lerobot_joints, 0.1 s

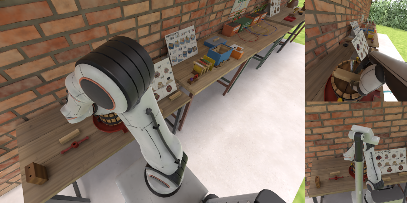R joints -24 13 127 -79 61 154, 576 36 212, 48 0 -88, 0 -100 0, 12, tips 22 42 176, 22 87 178, 9 64 89, -14 60 80, -31 60 72. Torso joints 581. Base. Camera 1 110 862, 50 -39 -77, -62 -79 0
{"j1.pos": -24.2, "j2.pos": 13.5, "j3.pos": 127.3, "j4.pos": -79.0, "j5.pos": 61.2, "j6.pos": 153.7, "grip.pos": 9, "thumb_x.pos": 21.6, "thumb_y.pos": 42.4, "thumb_z.pos": 176.2, "index_x.pos": 21.8, "index_y.pos": 86.9, "index_z.pos": 178.1, "middle_x.pos": 9.4, "middle_y.pos": 63.9, "middle_z.pos": 89.1, "ring_x.pos": -14.5, "ring_y.pos": 60.2, "ring_z.pos": 80.0, "little_x.pos": -31.3, "little_y.pos": 59.7, "little_z.pos": 72.2, "t1.pos": 581.1, "forward.pos": 0.0, "left.pos": 0.0, "turn_left.pos": 0.0}

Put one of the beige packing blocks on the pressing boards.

{"j1.pos": -23.8, "j2.pos": 15.2, "j3.pos": 127.3, "j4.pos": -79.5, "j5.pos": 60.2, "j6.pos": 155.6, "grip.pos": 0, "thumb_x.pos": 24.7, "thumb_y.pos": 71.6, "thumb_z.pos": 166.2, "index_x.pos": 26.9, "index_y.pos": 57.4, "index_z.pos": 166.9, "middle_x.pos": 9.3, "middle_y.pos": 63.9, "middle_z.pos": 89.0, "ring_x.pos": -14.7, "ring_y.pos": 59.8, "ring_z.pos": 80.6, "little_x.pos": -30.7, "little_y.pos": 59.6, "little_z.pos": 72.0, "t1.pos": 581.2, "forward.pos": 0.0, "left.pos": 0.0, "turn_left.pos": 0.0}
